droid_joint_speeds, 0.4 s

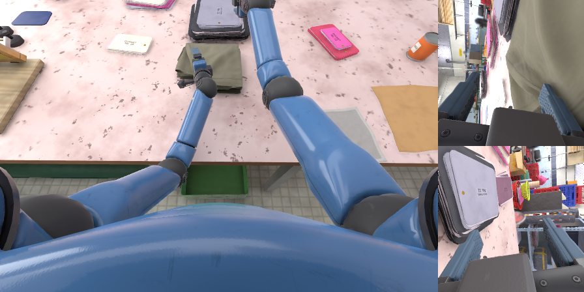R joints -8 64 43 7 -33 -97, 939 -75 268, 94 21 -28, 27 6 96, 90. L joints -20 26 81 -48 -47 -43, 765 97 95, 93 24 -27, -26 -7 -96, 89. Torso joints 490. Base. Head 0 64. Camera 92 0 646, 44 0 -90, 0 -100 0

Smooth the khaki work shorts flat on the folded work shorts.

[0.00, 0.00, 0.00, 0.00, 0.00, 0.00, 0.04, 0.00, 0.01, 0.04, 0.03, -0.04, -0.05, 0.04, 0.000, 0.000, 0.000, 0.000, 0.00, 0.00]
